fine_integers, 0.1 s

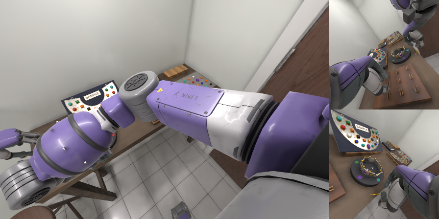R 400 67 28, 2 -3 -100, 46 -89 4, 6, tips 18 32 107, 18 62 108, 7 43 75, -10 40 66. L 538 245 74, 7 -19 -98, -31 93 -20, 16, tips 15 -31 124, 24 -61 125, 6 -62 125, -10 -40 66. Base. Head -34 52. Camera 149 -42 508, 51 -34 -79, -56 -83 0
39966,6707,2806,30185,7325,123,613,1779,3151,10653,1800,6209,10784,663,4320,7462,-1027,4035,6561,53830,24463,7351,-5031,30510,-3053,1552,1470,-3129,12400,2385,-6130,12550,611,-6231,12539,-994,-4004,6568,0,0,0,-5899,9033

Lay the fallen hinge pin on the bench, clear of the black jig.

39989,6710,2441,30229,7313,135,555,1769,3153,10619,1798,6155,10780,662,4324,7476,-1030,4045,6490,53834,24454,7402,-5030,30505,-3054,1563,1462,-3140,12399,2384,-6200,12552,609,-6220,12536,-995,-4003,6578,3,-4,0,-5895,9028
